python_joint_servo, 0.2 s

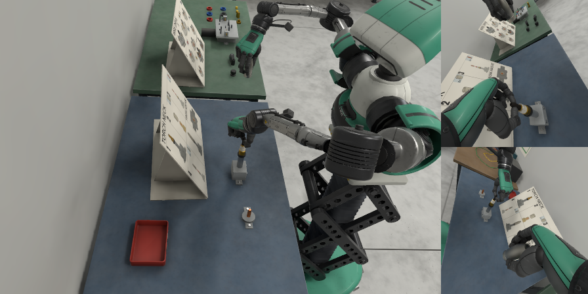R joints 79 96 -62 123 115 -66 -29, 375 -295 264, 1 0 -100, 58 81 1, 21, tips 16 29 124, 24 65 125, 6 64 125, -10 43 56, -22 42 51. L joints 125 35 -128 118 102 -26 6, 404 -5 161, 0 -1 -100, -38 92 -1, 0, tips 16 -35 107, 19 -56 108, 7 -45 63, -10 -42 56, -22 -41 51. Torso joints 310. Base. Camera 570 862 973, -8 -72 -69, -100 3 8
right.servo_j([1.370, 1.680, -1.081, 2.150, 2.014, -1.157, -0.499])
right.gripper.move(0.021)
right.move_thumb(0.016, 0.029, 0.124)
right.move_index(0.024, 0.065, 0.125)
right.move_middle(0.006, 0.064, 0.125)
right.move_ring(-0.010, 0.043, 0.056)
right.move_little(-0.022, 0.042, 0.051)
left.servo_j([2.177, 0.612, -2.230, 2.060, 1.772, -0.446, 0.108])
left.gripper.move(0.000)
left.move_thumb(0.016, -0.035, 0.107)
left.move_index(0.019, -0.056, 0.108)
left.move_middle(0.007, -0.045, 0.063)
left.move_ring(-0.010, -0.042, 0.056)
left.move_little(-0.022, -0.041, 0.051)
torso.move(0.310)
base.move(0.000, 0.000, 0.000)

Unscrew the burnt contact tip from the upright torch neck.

right.servo_j([1.372, 1.684, -1.079, 2.156, 2.015, -1.157, -0.496])
right.gripper.move(0.006)
right.move_thumb(0.018, 0.047, 0.119)
right.move_index(0.022, 0.055, 0.122)
right.move_middle(0.006, 0.057, 0.122)
right.move_ring(-0.010, 0.042, 0.056)
left.servo_j([2.266, 0.564, -2.298, 2.147, 1.391, -0.448, 0.725])
left.move_thumb(0.021, -0.059, 0.090)
left.move_index(0.024, -0.034, 0.090)
left.move_ring(-0.011, -0.043, 0.056)
left.move_little(-0.021, -0.041, 0.051)
